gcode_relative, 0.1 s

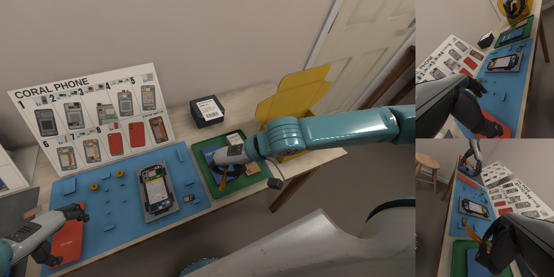R 339 -172 102, 2 3 -100, 62 78 3, 0, tips 18 35 106, 19 56 108, 6 44 68. L 331 239 99, 0 0 -100, -82 57 0, 75, tips 15 -2 124, 21 -92 126, 4 -91 125. Base. Head -23 52. Camera 126 -30 587, 57 -24 -78, -39 -92 0

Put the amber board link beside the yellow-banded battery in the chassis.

T1 G91 G1 X6.2 Y15.9 Z-4.3 A0.0 B0.0 C3.0 S0.0
T2 G91 G1 X0.0 Y0.0 Z0.0 A0.0 B0.0 C0.0 S74.8
